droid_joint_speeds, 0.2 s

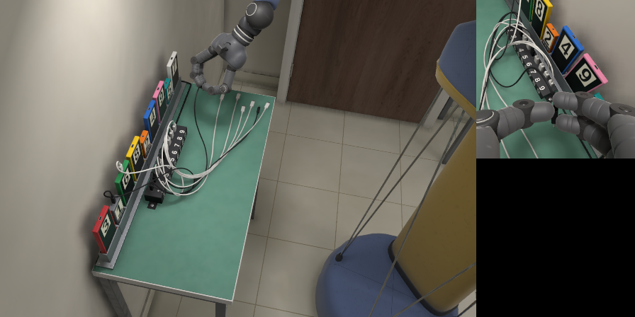R joints 0 94 -52 122 4 -28 156, 559 -584 972, 66 2 -75, 32 -91 27, 0, tips 0 -13 159, 15 6 160, -15 11 160. Torso joints 930. Base. Camera 896 323 1889, -28 -54 -79, -91 41 4

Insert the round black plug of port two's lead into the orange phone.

[0.02, -0.51, -0.01, 0.06, 1.00, -0.64, -0.27, 1.00, 0.000, 0.000, 0.000, 0.000, 0.000, 0.000, 0.000, 0.000, 0.000, 0.000, 0.000, 0.000, 0.00]
